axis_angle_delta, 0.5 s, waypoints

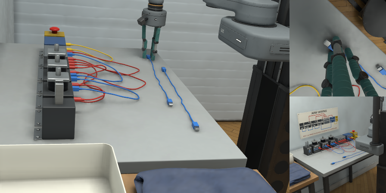R 310 -383 16, 0 0 -100, -99 13 0, 32. Base. Camera 751 1243 495, -24 -90 -37, -97 22 10

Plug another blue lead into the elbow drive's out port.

position: 0.0 0.1 0.0; gripper: 1.5
